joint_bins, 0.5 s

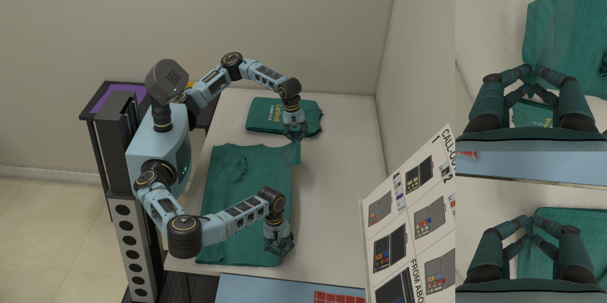R joints 111 59 -113 112 -90 75 47, 481 -244 67, 17 0 -99, -98 -8 -17, 3, tips 19 -10 129, 19 9 129, -19 8 129, -19 -8 128. L joints 120 54 -109 101 -79 85 -130, 509 246 170, 18 0 -98, -98 -8 -18, 0, tips 19 8 128, 19 -8 129, -19 -8 129, -19 8 128. Torso joints 592. Base. Camera 497 -1283 1270, -14 78 -61, 99 15 -3

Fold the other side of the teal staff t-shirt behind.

130 135 128 140 121 128 134 0 128 128 128 128 128 128 128 128 128 128 129 128 136 142 133 153 126 134 141 0 128 128 128 128 128 128 128 128 128 128 128 128 128 128 128 128
